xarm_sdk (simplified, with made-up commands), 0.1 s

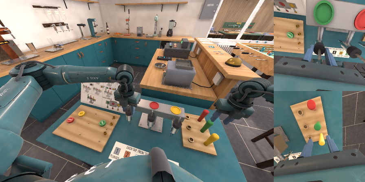R 441 -340 186, 0 0 -100, -10 -100 0, 46. L 395 114 212, -1 -1 -100, -22 -98 1, 37. Base. Head 11 40. Camera 113 16 592, 75 15 -64, 19 -98 0
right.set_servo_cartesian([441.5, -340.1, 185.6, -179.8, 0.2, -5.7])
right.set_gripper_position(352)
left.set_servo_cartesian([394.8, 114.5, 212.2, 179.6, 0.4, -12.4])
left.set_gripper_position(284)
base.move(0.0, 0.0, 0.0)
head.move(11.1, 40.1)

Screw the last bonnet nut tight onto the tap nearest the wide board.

right.set_servo_cartesian([441.3, -339.7, 185.5, -179.8, 0.2, -5.7])
left.set_servo_cartesian([394.4, 115.5, 213.2, 179.6, 0.4, -12.9])
left.set_gripper_position(376)
base.move(-0.2, 0.2, 0.0)
